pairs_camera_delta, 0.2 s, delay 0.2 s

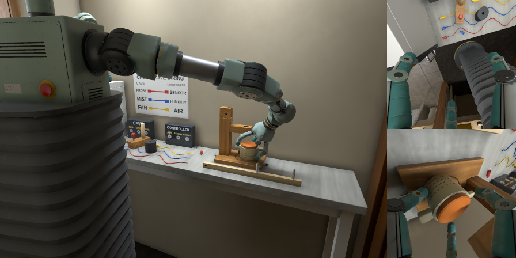R 256 78 1063, -34 61 71, -44 -77 46, 101, tips 0 -59 146, 51 29 147, -50 29 147. L -468 -236 1107, 0 96 28, 98 5 -18, 142, tips 0 82 147, 71 -41 147, -71 -41 147. Base. Camera 1296, -1 -96 -28

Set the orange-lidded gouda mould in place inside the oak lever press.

R: position x=-12 y=-11 z=+15 rotation rx=+4.7 ry=-1.0 rz=+3.2 grip=-1 thumb thumb_x=+0 thumb_y=+1 thumb_z=+0 index index_x=+0 index_y=+0 index_z=+0 middle middle_x=+0 middle_y=+1 middle_z=+0 | L: position x=+0 y=+0 z=+0 rotation rx=+0.1 ry=+0.0 rz=-0.1 | base forward=+0 left=+0 turn_left=+0.0
